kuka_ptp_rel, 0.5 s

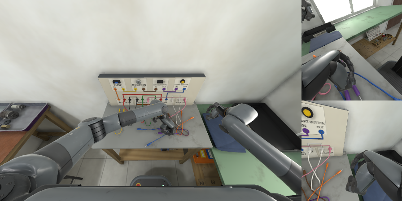R joints -19 61 -5 129 30 -61 79, 475 -351 168, 12 35 -93, 82 -56 -11, 11, tips 18 27 107, 26 65 109, 6 44 75, -13 40 67. L joints 48 15 -67 77 84 -69 -35, 412 -104 31, -33 17 -93, 18 98 11, 0, tips 18 -39 108, 24 -52 109, 6 -45 63, -14 -42 57. Torso joints 747. Base. Head 0 49. Camera 129 -1 699, 66 0 -75, 0 -100 0

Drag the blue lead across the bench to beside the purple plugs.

R: PTP_REL {A1 0.03, A2 0.00, A3 0.00, A4 -0.06, A5 0.05, A6 0.03, A7 -0.04}
R: GRIP(10.9)
L: PTP_REL {A1 -0.41, A2 -3.34, A3 -0.96, A4 -5.65, A5 -0.52, A6 1.58, A7 -2.67}
L: SET_thumb({thumb_x 0.1, thumb_y 2.6, thumb_z 1.2})
L: SET_index({index_x 0.0, index_y -2.6, index_z 2.0})
